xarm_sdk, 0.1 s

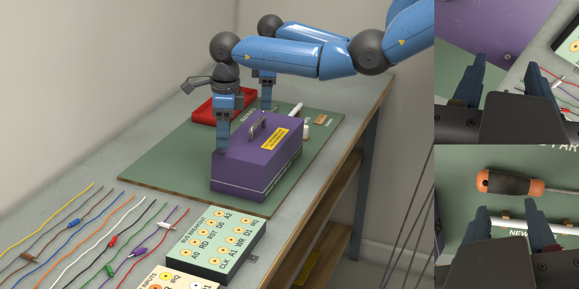R 473 -381 94, 0 -1 -100, -17 -99 1, 44. L 634 -17 158, 0 0 -100, 16 99 0, 50. Base. Camera 788 1435 873, -9 -89 -45, -100 8 2
right.set_servo_cartesian([472.6, -381.3, 93.7, 179.6, 0.1, -9.6])
right.set_gripper_position(399)
left.set_servo_cartesian([633.8, -17.5, 158.1, -180.0, 0.0, 170.7])
left.set_gripper_position(450)
base.move(0.0, 0.0, 0.0)

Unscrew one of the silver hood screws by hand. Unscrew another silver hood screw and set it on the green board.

right.set_servo_cartesian([477.0, -359.6, 104.3, 179.6, 0.1, -36.1])
left.set_servo_cartesian([633.7, -17.6, 158.2, -180.0, 0.0, 170.7])
base.move(0.0, -0.1, 0.0)
